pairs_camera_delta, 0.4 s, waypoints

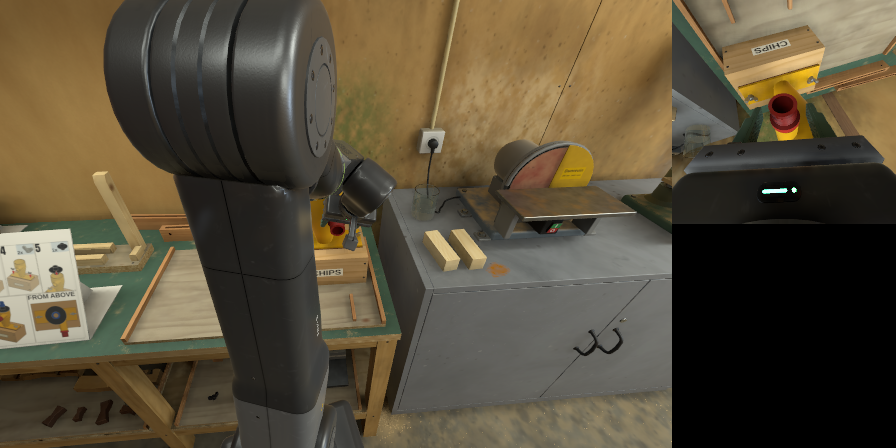R 5 0 736, -26 30 92, -96 -15 -22, 62. Base. Camera 729, 0 -80 -60

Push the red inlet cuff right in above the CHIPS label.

position x=+7 y=+2 z=-103 rotation rx=+0.2 ry=+0.0 rz=+0.1 | base forward=+0 left=+0 turn_left=+0.0
